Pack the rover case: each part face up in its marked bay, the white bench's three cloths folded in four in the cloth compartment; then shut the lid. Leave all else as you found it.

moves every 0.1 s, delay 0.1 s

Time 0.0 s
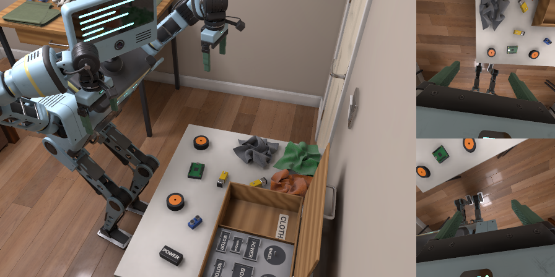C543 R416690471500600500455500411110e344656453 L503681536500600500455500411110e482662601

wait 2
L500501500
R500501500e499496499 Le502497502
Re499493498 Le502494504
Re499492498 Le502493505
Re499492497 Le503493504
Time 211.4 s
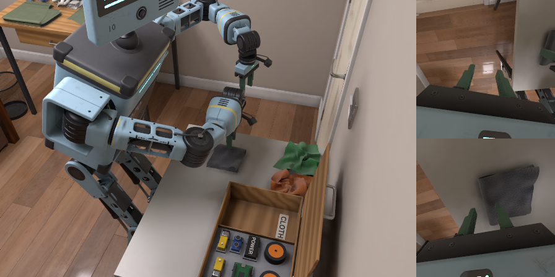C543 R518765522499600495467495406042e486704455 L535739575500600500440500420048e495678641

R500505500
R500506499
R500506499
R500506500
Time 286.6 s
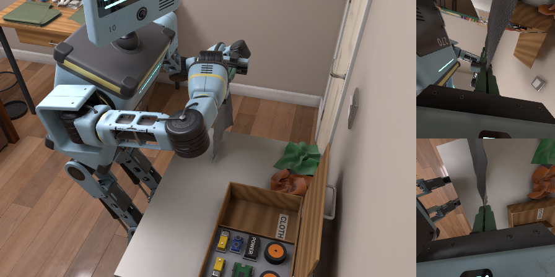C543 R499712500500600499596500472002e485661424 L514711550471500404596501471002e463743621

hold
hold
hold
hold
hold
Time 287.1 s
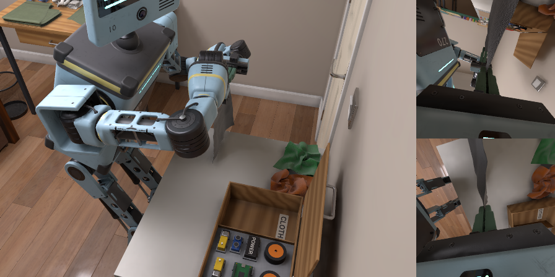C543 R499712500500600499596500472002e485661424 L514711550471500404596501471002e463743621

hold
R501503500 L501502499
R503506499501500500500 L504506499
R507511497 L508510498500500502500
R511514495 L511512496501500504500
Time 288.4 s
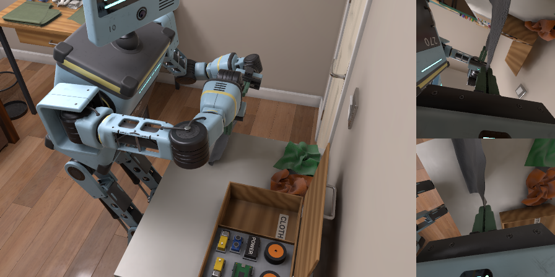C543 R515728495500600500596500472002e486671423 L530726546471500404595514471002e473743615

R517515495 L517515495
R516515495 L516514495
R516515495 L516514495
R516515495 L517515495
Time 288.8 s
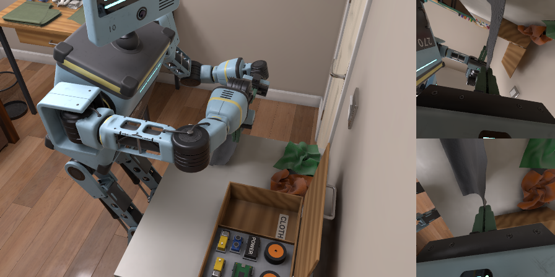C543 R521734493500600500596501471002e486674424 L536732544471500404594516471002e477743612

R516515495 L517515496500500499500
R516515496 L516515495500500498500
R516514496e502504506 L516514495
R515513496 L515513496
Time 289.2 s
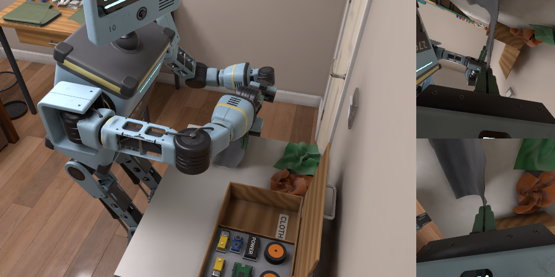C543 R529741491499600500596501472002e487679427 L545739541471500404595514471002e485742606

R511509497 L511509497500499499500
R506506498 L507506498
R503502499 L503503499
R501501499
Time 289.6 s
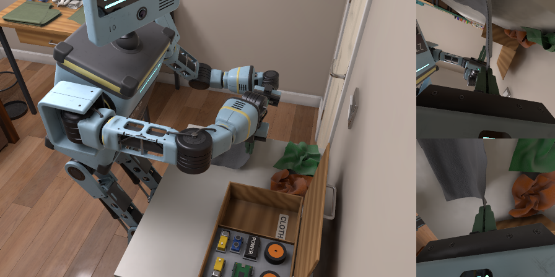C543 R533744490500600501596500472002e487680428 L548742540472500404595513472002e488741604

hold
L501500500
hold
hold
R501500499 L501500499
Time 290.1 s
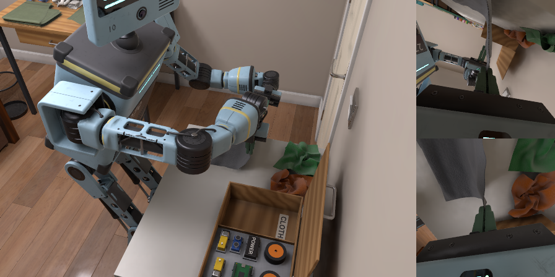C543 R533744490500600500596500472002e487680428 L548742540472500404595513472002e488741604

R503500498 L502500498
R505499496 L504500496
R507499495 L506500494500501500500
R508499494499501500500 L507500494
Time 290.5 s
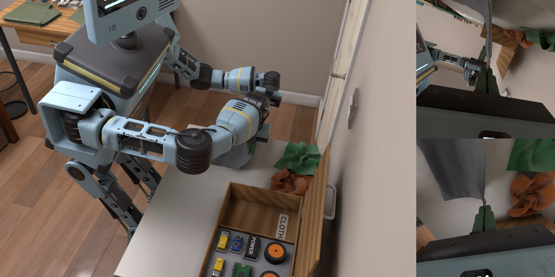C543 R535744488500600500596500471002e487680428 L550742539471500404595513471002e490740602

R508500494 L507500494
R506500495500500499500 L505500496
R503500497 L503500497
R501500499
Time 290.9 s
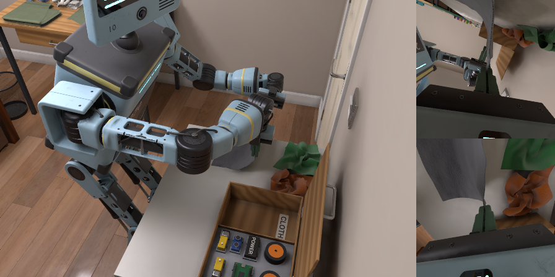C543 R537744486500600500596500471002e487680428 L552742537471500404595513471002e492739600

R501500500 L501500500500500501500
hold
L500500500
hold
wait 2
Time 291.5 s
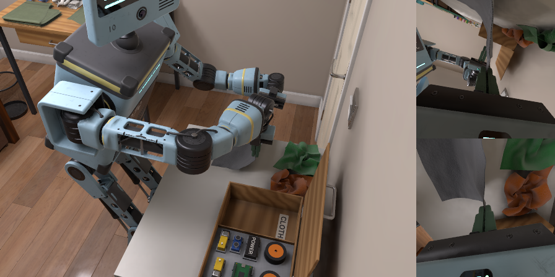C543 R538744486500600500596500471002e487680428 L552742536471500404595514471002e492739600

R497500501 L498501501499500498500
R494501502 L495501502499500495500
R490502504499500498500 L492502504498500492500
R486503506499499497500 L490503506497499488500
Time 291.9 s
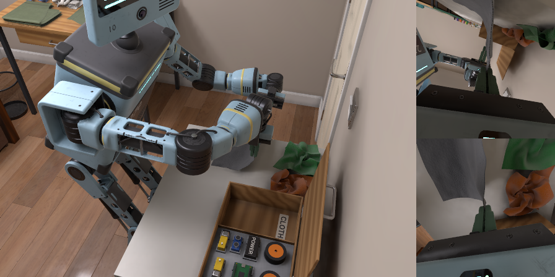C543 R535745487502600499596498471002e487680427 L550743537471500404595506471002e490740601

R485504507499499497500 L487505506496500486500
R484505507499500496500 L487505506496500486500
R483507507498500494500e499497496 L487507506496500486500
R483508507498500493500e500497499 L486508506495500486500
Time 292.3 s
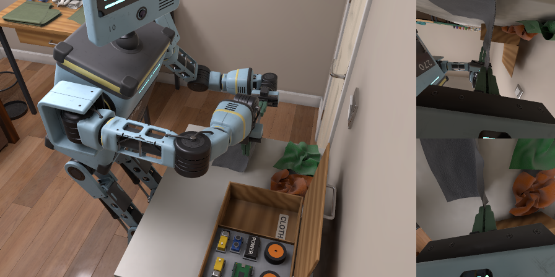C543 R528747490509600497595491471002e486680425 L545745540472500404595484472002e484743603

R483508508498500493500 L486508506495500485500
R483508508498500493500 L486509506496500485500
R484510507498500492500 L487510505496501486500
R485510506498500492500 L488510505496500486500
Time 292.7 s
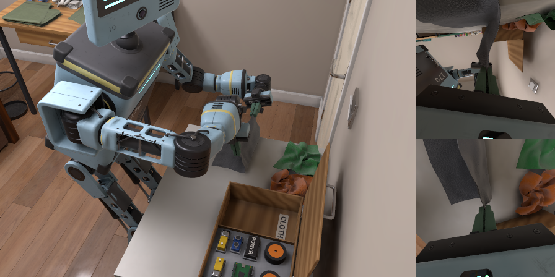C543 R521751493521598494593479472002e486681425 L539749543471500404588462473002e478746604

R486510505498500493500 L488510505496500485500
R487510505498500494500 L488510504496500485500
R488510505498500494500 L490511504496500486500
R488511505498500494500 L490512504496500486500
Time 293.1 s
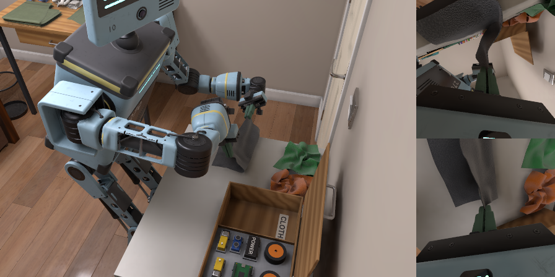C543 R515755495531595491591468472002e487683427 L534754545471500404578441477002e473748604

R487512504498499494500 L490512504496500485500
R488511504498500494500e503504510 L490512504496500485500
R489512504498500494500 L490512504496501486500
R489513505498500494500 L490513504496501486500
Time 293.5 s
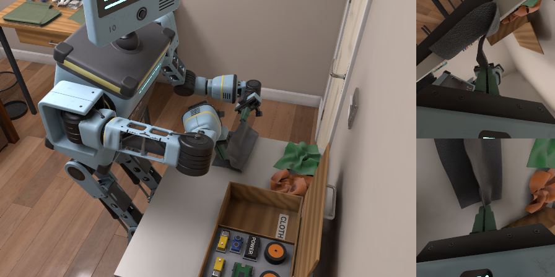C543 R510761497539591488587459474002e488686431 L529759547471500404562424481002e469750604

R489513504498500494500 L490514503496500486500
R489513503498500494500 L491514503496500487500e492499506
R493510502499500496500 L494510502498500491500e496497508
R496506502499500498500 L497506502499500495500
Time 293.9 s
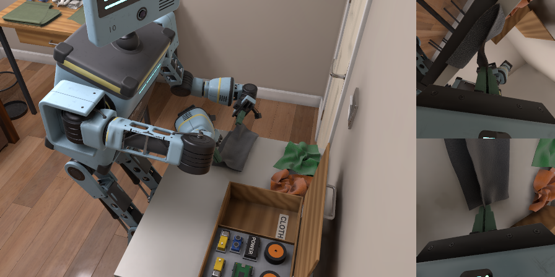C543 R506766499546588486584452475002e488689434 L525764548471500404548414485002e466751605

R498503500 L498503501499500497500
R499501500500500499500 L499501500
hold
hold
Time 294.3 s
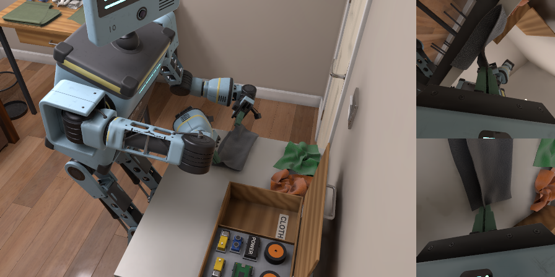C543 R505767499548587485583450475002e488691436 L525765548471500404545412486002e466750606

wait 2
R500501500 L499501500499500498500
R499502500500500499500 L498502501499500496500
R498502500 L497504501498500493500
R497503501499500498500 L496505502497500490500
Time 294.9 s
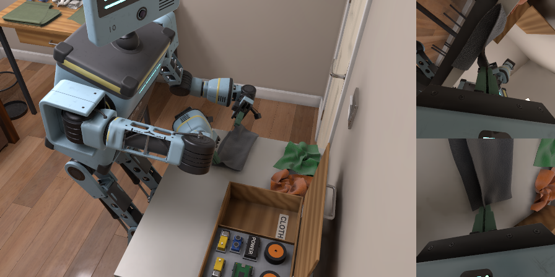C543 R505767499548586485583449475002e488691436 L524766549471500404539409488002e465751605

R497504502499500497500 L495506502497500489500
R497504502499500497500 L495506502497500489500
R497504501499500498500 L495506502497500488500e497499504
R497504500500500498500 L496506502497500488500e497497509
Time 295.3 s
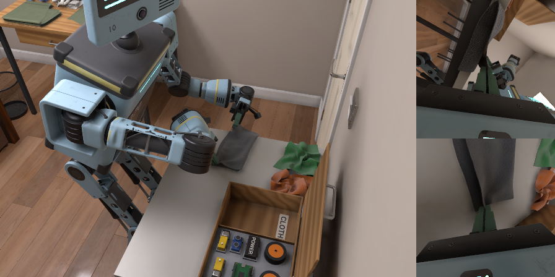C543 R503769500552584484581446476002e488693439 L522769549471500404523403493002e463751606

R497504500500500497500 L496506502497500489500e497498506
R497503501 L496505501497500490500
R498502501499500499500 L497503500498500493500
R499502500499500499500 L498502500499500496500
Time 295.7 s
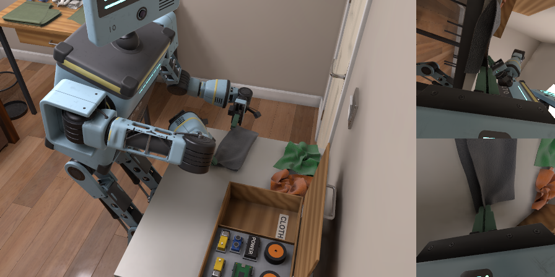C543 R502770500554582484579443476002e488695440 L520771550471500404509400497002e462751607

L499501500499500497500
hold
R500501500
hold
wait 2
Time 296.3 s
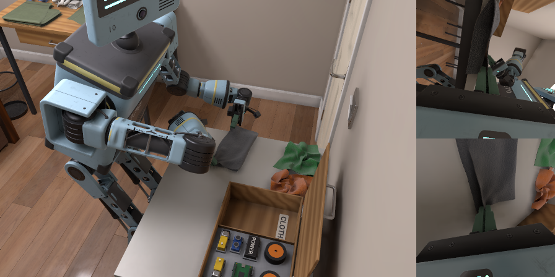C543 R502771500555582483578443476002e488695440 L520771550471500404506400498002e462751607

hold
L500500500500500500512
L500500501
hold
hold
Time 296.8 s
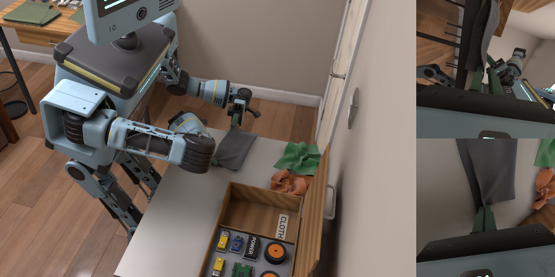C543 R502771500555582483578443476002e488695440 L520771550471500404506400498014e462751607

hold
L501500502
L502499505500500499510
L504499508499500498500
L505500511499500497500
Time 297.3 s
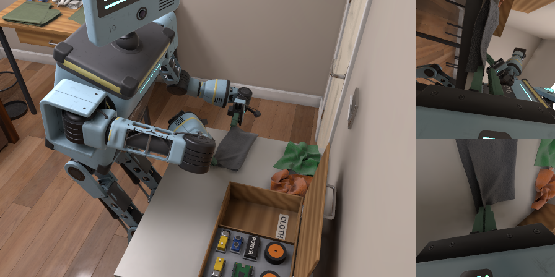C543 R502771500555582483578443476002e488695440 L521771552471500404505400498024e463750607

L506501511499500497500e508495507
L509502510499500497532e512492510
L513504508500500498500e516493505
L516506505500500499526e519495498
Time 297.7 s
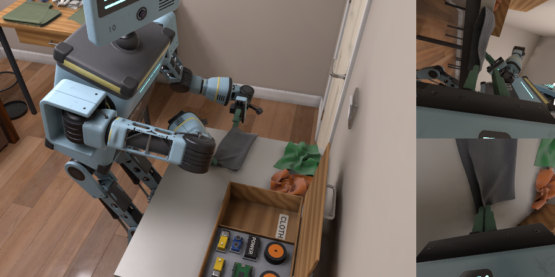C543 R502771500555582483578443476002e488695440 L524772556471500404501400500045e468748610

L516506501
L515505498
L513505495
L510505493
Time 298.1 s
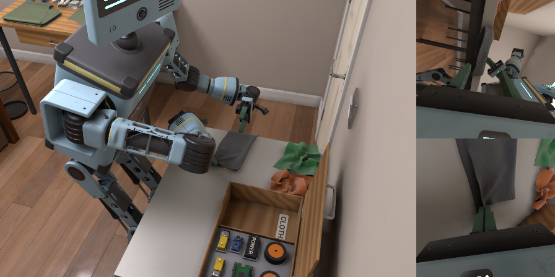C543 R502771500555582483578443476002e488695440 L531774556471500404500400500064e476746607

L508504494
L505503497
L503501499
L501501499
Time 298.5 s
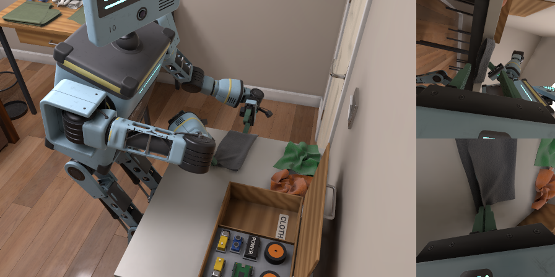C543 R502771500555582483578443476002e488695440 L534776554471500404500400500064e479746605

hold
L500500500
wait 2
R500501499
hold
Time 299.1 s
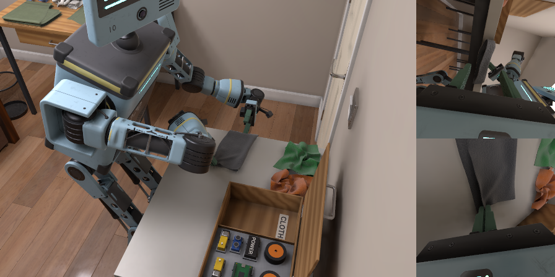C543 R502771500555582483578443476002e488695440 L534776554471500404500400500064e479746605

R499501498
R499501496
R499500495
R499500496
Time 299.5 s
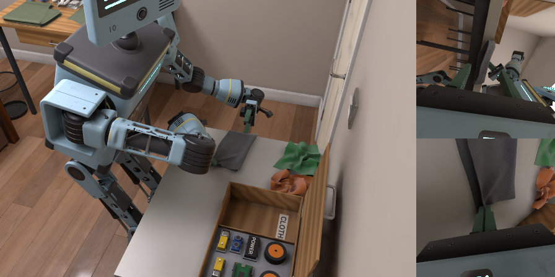C543 R502771499555582483578443476002e488695439 L534776554471500404500400500064e479746605

R499501496
R499501496
R499501497
hold
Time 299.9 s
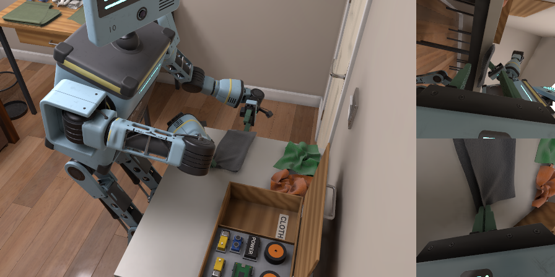C543 R501771497555582483578443476002e488695437 L534776554471500404500400500064e479746605

R500501499
hold
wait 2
R500500500500500500512 L499500499500500500492
L499500497
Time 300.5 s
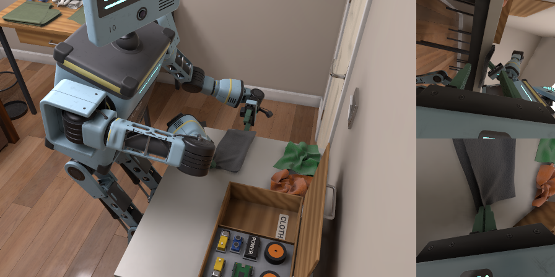C543 R501771497555582483578443476003e488695437 L534776554471500404500400500064e479746605

R499500500 L498500495
R499500500 L497500494
R499499500 L497499493
R499498500 L497499492500500499496
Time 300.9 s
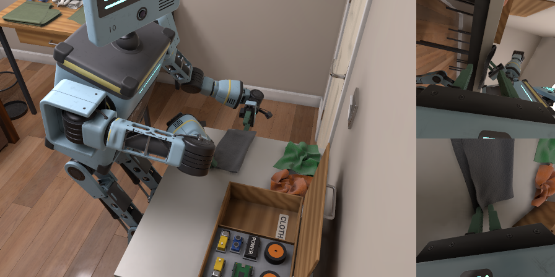C543 R501770497555582483578443476014e488695437 L533776552471500404500400500056e478747604

R498498501500500501500 L497499492
R498499501 L498500493
R497499501500500501500 L498500494
R496499501501500501500 L498500494
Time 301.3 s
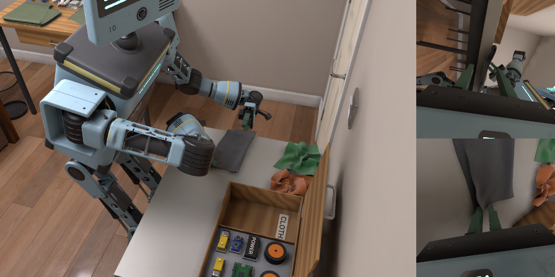C543 R500770497554582483579443476014e488694437 L532775549471500404499400500052e476748603

R495499502501500502500 L498500494
R495499502 L498500495
R495497502501500504500e501495499 L498500496
R493493501502500507500 L499500497
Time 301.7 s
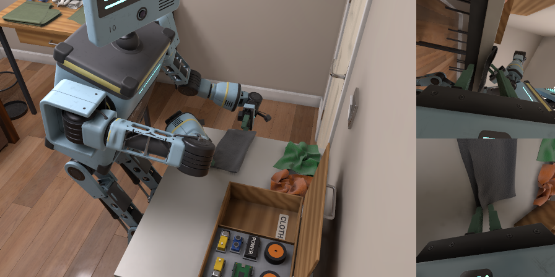C543 R498769498552584484581446476014e488694437 L531775546471500404499400500052e475749603

R492489498503500509500 L499500498
R491486494505501510516
R490484487507504511500
R489482481507505512500
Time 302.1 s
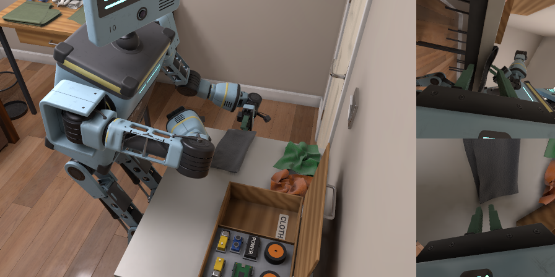C543 R494764496539591489587460471029e486690428 L531775546471500404499400500052e474749602

R490481478508505512500
R490482477509505512500
R490483474509506510500
R489485472509507508510
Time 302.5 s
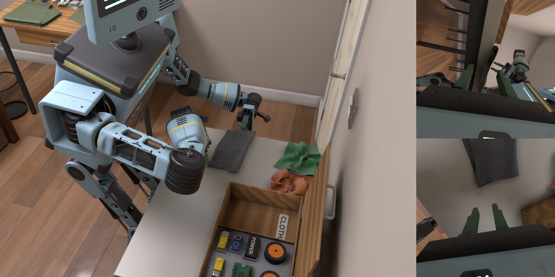C543 R489756486522598499590480460030e478685409 L531775546471500404499400500052e474749602

R489487469510508505500e465492454
R490489468510509503500e460491454
R490490468510509502500
R491491471510508502500
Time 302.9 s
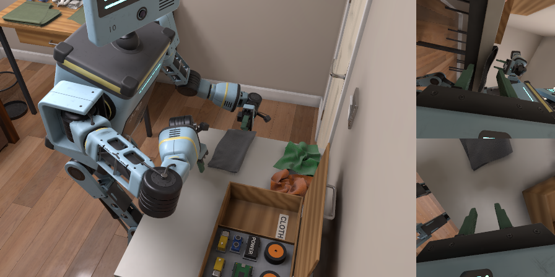C543 R484750473516598512585493447040e460682389 L531775546471500404499400500052e474749602

R493493479507506502500
R496496487504503501500
R499498494502501500500 L501500500
hold
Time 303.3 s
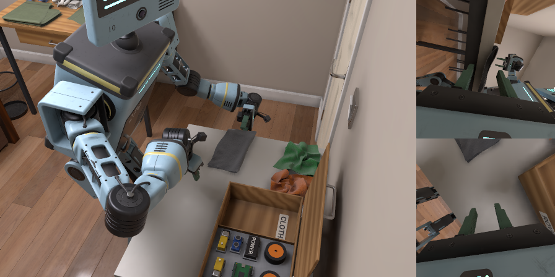C543 R482747464515597521581500441040e448682381 L531775546471500404499400500052e474749602

hold
hold
L500499500
L500498500
L500497500
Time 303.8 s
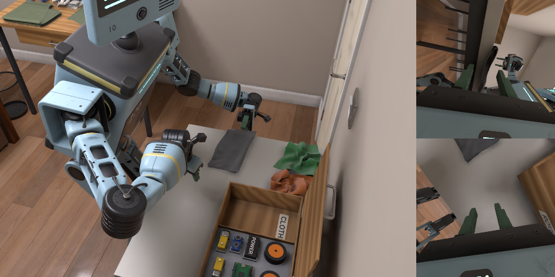C543 R482747464515597521581500441040e448682381 L531775546471500404499400500052e475749602

L500496500
L500497500500500500488
hold
L499499500
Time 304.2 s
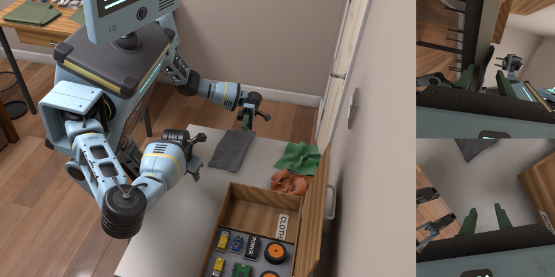C543 R482747464515597521581500441040e448682381 L531774546471500404499400500042e474749603

L499499500500500500488
L500500500
hold
L500500499500500500488
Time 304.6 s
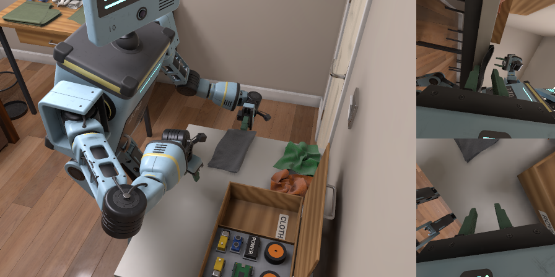C543 R482747464515597521581500441040e448682381 L531773546471500404499400500028e474749603

hold
hold
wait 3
L500500500500500500497
L500500500500500500497
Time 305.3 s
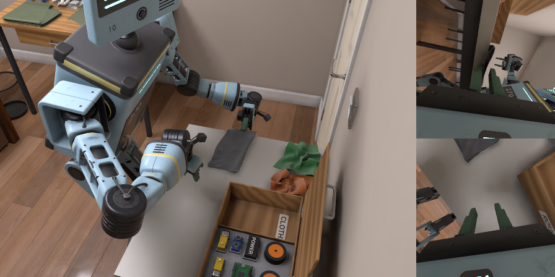C543 R482747464515597521581500441040e448682381 L531773545471500404499400500015e474749603

hold
hold
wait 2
L500500500500500500487
hold
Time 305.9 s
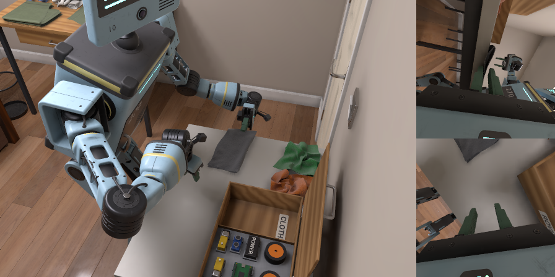C543 R482747464515597521581500441040e448682381 L531773545471500404499400500003e474749603

hold
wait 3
L500498501502500500500
L500495502505500499500
L501492505509500498500
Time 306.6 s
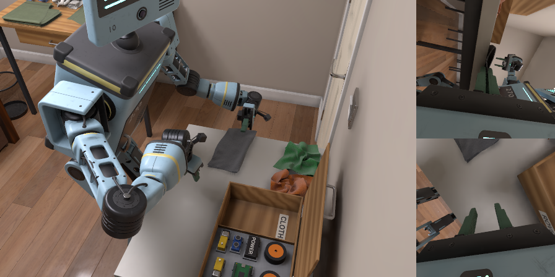C543 R482747464515597521581500441040e448682381 L531773546471503404499400498003e473748604

L502489508513500497500
L503487510515500496500
L503487512515500496500
L504488513515500495500
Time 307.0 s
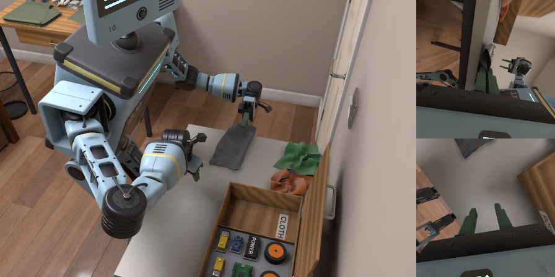C543 R482747464515597521581500441040e448682381 L532768549472523407494403478003e472745613

L504488514515500495500
L503487513515500496500
L503488512516500496500
L503489511516500495500
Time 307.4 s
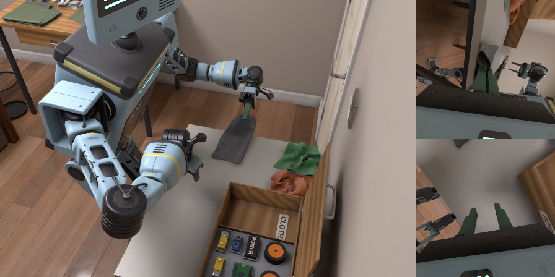C543 R482747464515597521581500441040e448682381 L533762555474546415487411456003e473739621

L502489509515500495500
L502489508515500496500
L502489508515500496500
L502490505515500496500
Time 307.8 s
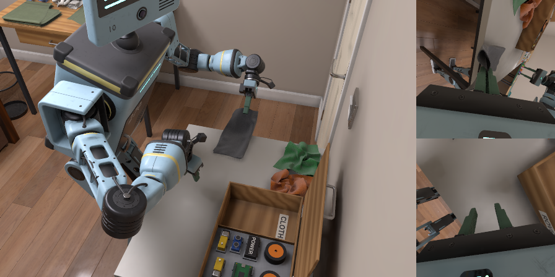C543 R482747464515597521581500441040e448682381 L534758559478567429481425436003e476732627

L500492501516500496500
L499493497516500495500
L498494495516500495500
L498494493515500496500
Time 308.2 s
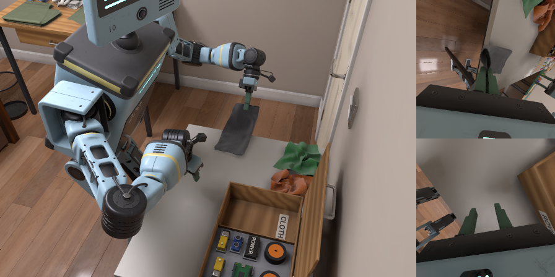C543 R482747464515597521581500441040e448682381 L534754559483582445477442422003e480728629

L498494493515501496500
L498495493516501496500
L497495492516500496500e520491492
L497496490515500495500e522488492
